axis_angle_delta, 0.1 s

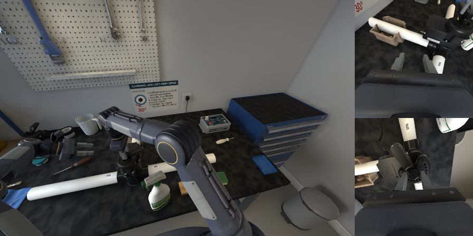R 487 145 235, 0 0 -100, -99 12 0, 35. L 599 353 189, 27 -78 -57, -95 -32 0, 50. Base. Camera 58 -17 745, 78 -18 -61, -23 -97 0

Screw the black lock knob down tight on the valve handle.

right position: 0.0 0.0 1.1
left position: 0.0 0.0 0.0; rotation: 1.00 -0.05 0.00 0.1
base: 0.0 0.0 0.0
